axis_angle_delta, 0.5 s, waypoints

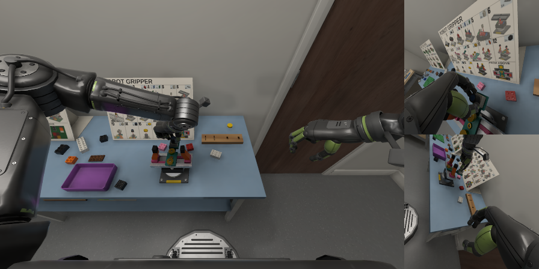R 344 -309 1042, 2 -1 -100, 64 77 1, 37, tips 15 21 124, 24 73 126, 6 73 125, -10 40 66, -21 39 60. L 462 113 969, 0 2 -100, -65 -76 -1, 21, tips 15 -28 124, 24 -64 126, 6 -64 126, -9 -40 66, -21 -39 60. Base. Head 0 49. Camera 100 -2 1404, 66 0 -75, 0 -100 0

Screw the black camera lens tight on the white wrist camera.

right position: 0.0 0.0 0.0; thumb: 0.0 0.0 0.0; index: 0.0 0.0 0.0; middle: 0.0 0.0 0.0; ring: 0.0 0.0 0.0; little: 0.0 0.0 0.0
left position: 0.0 0.1 -0.1; rotation: -0.09 0.01 -1.00 5.1; gripper: 0.0; thumb: 0.1 -1.8 -0.5; index: -0.2 1.1 -0.3; middle: -0.1 1.1 -0.5; ring: 0.0 0.0 -0.5; little: 0.1 -0.1 -0.4
base: 0.0 0.0 0.0
head: -0.1 -0.1
